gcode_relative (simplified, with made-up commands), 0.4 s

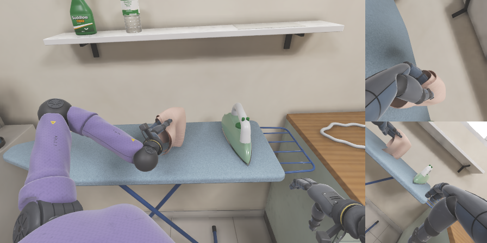R 612 -74 929, 24 30 -92, 59 71 38, 83, tips 17 -11 104, 26 92 106, 7 92 106. L 551 399 1022, 98 6 18, -2 -90 43, 0, tips 17 -32 107, 26 -47 108, 7 -47 108. Camera 143 -130 1420, 58 63 -51, 72 -70 -5

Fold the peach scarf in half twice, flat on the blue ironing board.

T2 G91 G1 X-0.8 Y-0.9 Z0.9 A-3.7 B-1.5 C-0.3 S0.0
